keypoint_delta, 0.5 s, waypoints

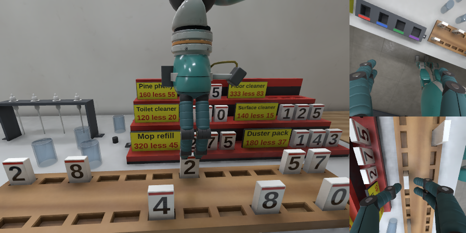R 26 132 247, 0 100 -4, 6 -4 -100, 25, tips 0 -22 145, 12 20 146, -12 20 146. L -390 -80 29, 0 100 0, 93 0 36, 126, tips 0 75 145, 12 -74 147, -12 -74 147. Base. Head -21 18. Camera 215, 0 31 95, 100 0 0

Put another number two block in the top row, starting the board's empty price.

R500516502503500491501501508t500504500i500495500m500495500 L500500500 B500500500
